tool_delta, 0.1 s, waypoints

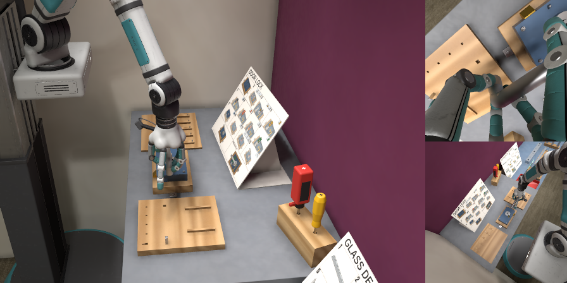R -117 751 1113, 1 100 5, 99 -2 13, 14, tips 0 -15 146, 93 -30 144, 9 12 146, -9 13 146, -90 -29 145. Base. Camera 1713, 1 51 86, 100 -2 0

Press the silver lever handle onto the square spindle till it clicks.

R596510505500504500486t500526482i500500500m486481485r513480485l499500499 B500501500
